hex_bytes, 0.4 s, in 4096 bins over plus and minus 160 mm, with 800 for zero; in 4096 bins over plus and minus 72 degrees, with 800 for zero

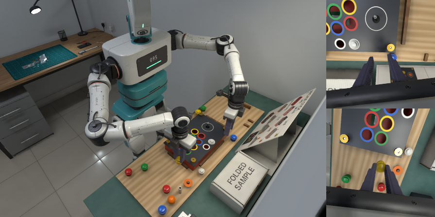R 42 766 515, -1 100 0, 77 1 -64, 23. L 301 765 673, 0 100 0, 58 0 81, 40. Base. Camera 1681, -3 67 74, 100 4 0

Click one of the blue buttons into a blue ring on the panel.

C3B7F27F7800800800FFF6EF9C299E807805842B0D800800800
